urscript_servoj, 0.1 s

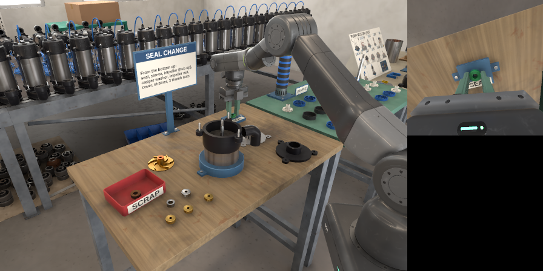R joints 53 69 37 0 74 0, 443 -609 29, 0 0 -100, -79 -61 0, 26. Torso joints 376. Camera 400 492 534, 13 -86 -49, -99 -15 -1
servoj([0.9190, 1.1956, 0.6496, 0.0043, 1.2962, -0.0023])
rq_move(195)
set_torso([0.376])

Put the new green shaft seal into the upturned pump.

servoj([0.9128, 1.1525, 0.6622, -0.0002, 1.3203, -0.0123])
rq_move(255)
